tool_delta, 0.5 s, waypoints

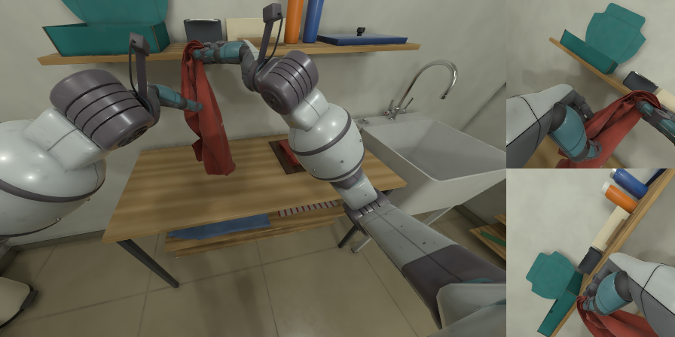R -122 76 502, -97 -1 24, 24 -1 97, 0, tips 21 45 155, 31 63 155, 6 64 155. L -181 184 464, 50 45 74, 82 1 -57, 50, tips 22 -23 153, 30 -94 155, 6 -94 154. Base. Camera 593, 0 68 73, 100 0 0

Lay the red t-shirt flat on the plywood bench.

R500500500t503535486i497478491m501491495 L500500505500500500499t500499500i500500500m500500500 B500500500
